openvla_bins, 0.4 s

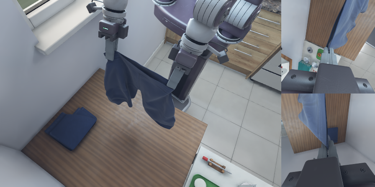R -105 -135 574, -19 74 64, -33 57 -76, 7. L 102 -33 516, -26 71 66, 38 -55 74, 2. Base. Camera 957, 3 -51 -86

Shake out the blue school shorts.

136 121 138 130 128 128 20 134 120 138 129 129 128 0 128 128 128
